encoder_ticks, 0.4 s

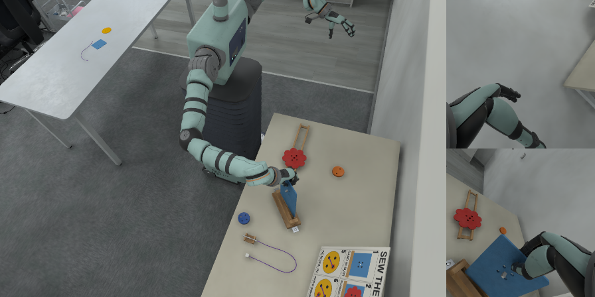R joints 21 76 -1 76 129 -81 -35, 488 -513 210, 17 0 -99, 69 71 12, 0, tips 12 33 104, 17 46 105, 4 46 103. L joints 65 90 -58 132 53 -58 88, 499 237 300, 41 -9 -91, -89 19 -42, 81, tips 13 10 103, 18 -89 104, 3 -90 105. Torso joints 279. Base. Camera 549 -959 1149, -31 45 -84, 91 40 -12
2283,2911,2034,2911,3515,1124,1647,0,12,33,104,17,46,105,4,46,103,2793,3069,1393,3554,2651,1393,3047,81,13,10,103,18,-89,104,3,-90,105,279,0,0,2048

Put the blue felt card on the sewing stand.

2270,2897,2040,2904,3517,1138,1646,0,13,46,99,17,41,103,4,41,101,2793,3069,1393,3554,2651,1393,3047,81,13,10,103,18,-89,104,3,-89,105,279,0,0,2048
